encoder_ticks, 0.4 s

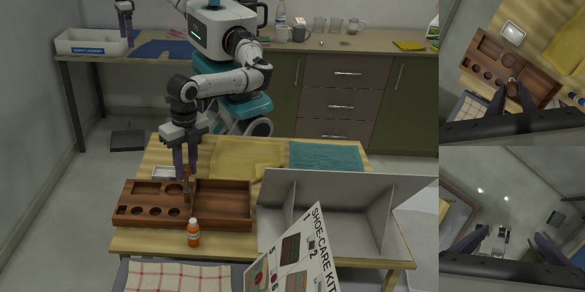R joints 131 46 -105 108 -59 97 -120, 390 -204 257, 0 0 -100, 0 -100 0, 128. L joints 101 72 -90 54 -94 101 -93, 439 638 145, 0 0 -100, -97 -25 0, 33. Torso joints 261. Base. Camera 718 1435 809, -36 -75 -56, -91 42 2
3538,2575,857,3274,1379,3147,680,128,3203,2864,1024,2666,984,3195,985,33,261,0,0,2048

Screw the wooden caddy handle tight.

3539,2573,858,3271,1380,3150,679,128,3234,2859,977,2659,1003,3188,424,30,259,0,0,2048
